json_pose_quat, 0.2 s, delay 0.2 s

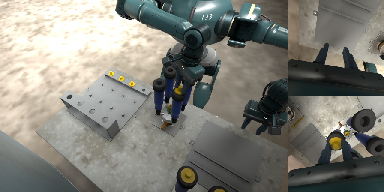R 436 80 1057, 11 -8 -99, -51 -86 1, 27. L 416 367 949, 1 0 -100, -4 -100 0, 40. Base. Camera 868 186 1537, -54 -34 -77, -48 88 -5
{"right": {"position": [0.436, 0.080, 1.057], "rotation": [0.023, 0.963, -0.262, 0.066], "gripper": 0.027}, "left": {"position": [0.416, 0.367, 0.949], "rotation": [0.000, -1.000, 0.018, -0.006], "gripper": 0.040}, "base": [0.000, 0.000, 0.000]}

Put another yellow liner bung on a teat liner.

{"right": {"position": [0.436, 0.079, 1.070], "rotation": [0.024, 0.963, -0.261, 0.067]}, "left": {"position": [0.416, 0.367, 0.950]}}
